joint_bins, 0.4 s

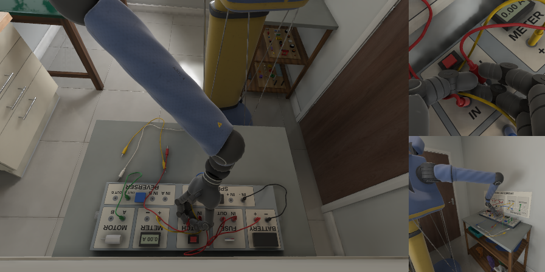R joints 82 43 -119 91 -57 -46 -73, 858 -453 54, 46 -43 -77, -81 -56 -17, 0, tips 0 -10 160, 15 11 162, -15 2 158. Torso joints 872. Base. Camera 961 -482 793, -49 17 -86, 21 97 8

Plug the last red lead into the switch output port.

128 135 137 127 126 150 135 0 128 125 130 128 130 129 128 130 129 128 128 128 128
